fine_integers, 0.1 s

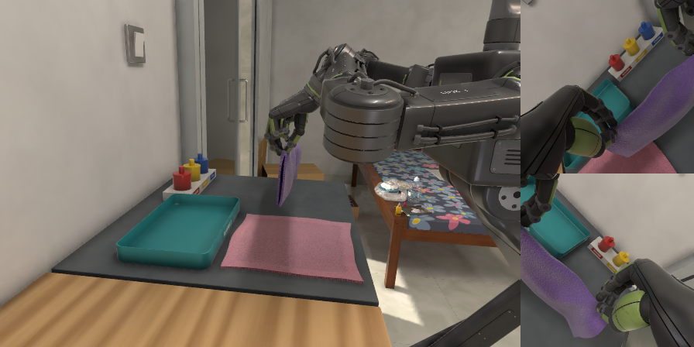R 439 -172 175, 7 -1 -100, 98 16 7, 0, tips 18 41 123, 24 55 125, 7 54 125, -10 43 56, -22 42 51. L 447 7 175, 8 0 -100, -96 25 -8, 0, tips 16 -42 123, 23 -57 125, 6 -55 124, -10 -43 56, -22 -42 51. Base. Camera 416 800 346, 10 -96 -28, -99 -11 2
43923,-17186,17464,19907,23495,634,0,1757,4095,12258,2415,5523,12538,685,5370,12460,-1021,4340,5572,-2204,4177,5052,44691,661,17529,-18819,24384,-809,0,1611,-4210,12265,2289,-5672,12487,628,-5528,12410,-1012,-4329,5583,-2183,-4172,5105,0,0,0

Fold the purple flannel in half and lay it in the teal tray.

45636,-11817,17746,19739,23497,869,0,1761,5732,11524,2127,4337,12038,580,4492,12028,-1034,4366,5561,-2145,4130,5083,46284,5954,17715,-18710,24250,-910,0,1731,-5872,11554,2130,-4721,12084,533,-4743,12077,-1026,-4359,5564,-2143,-4171,5102,-5,1,-1
